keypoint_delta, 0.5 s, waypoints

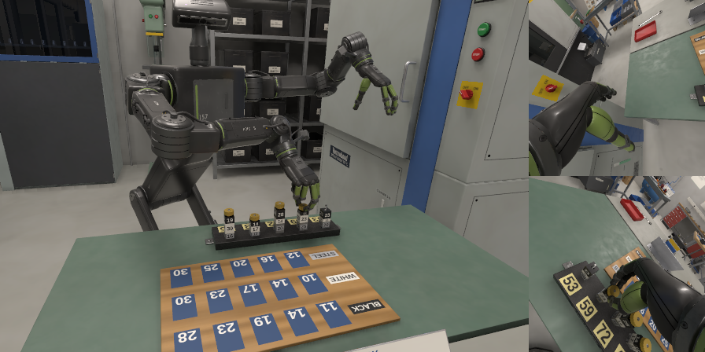R 122 381 825, 2 100 1, 67 -1 -75, 18, tips 15 29 124, 24 62 124, 6 62 125, -10 43 56, -22 42 51. L 354 144 1061, 0 100 0, -71 0 70, 96, tips 15 12 123, 21 -106 124, 4 -106 125, -13 -107 122, -28 -104 102. Base. Camera 480, 1 34 94, 100 -3 0

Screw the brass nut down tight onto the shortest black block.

R502501501527501512469501484t500498500i500502500m500502500r500500500l501499501 L500500499501500501502500502 B500500500
